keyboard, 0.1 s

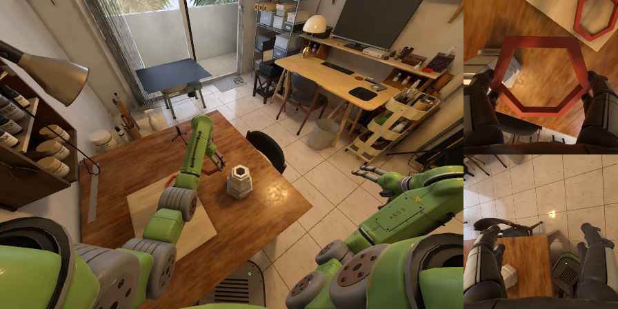R 531 533 270, 17 88 44, 45 33 -83, 126, tips 18 -74 147, 18 74 147, -18 74 147, -18 -74 147. L -119 657 485, 0 100 2, -87 -1 49, 126, tips 20 78 143, 18 -79 143, -18 -80 142, -18 79 143. Base. Camera 860, 0 78 63, 100 0 0

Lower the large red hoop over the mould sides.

L> d23 r7 s3 thumb -1 3 0 index 0 -3 1 middle 0 -4 0 ring 0 3 1
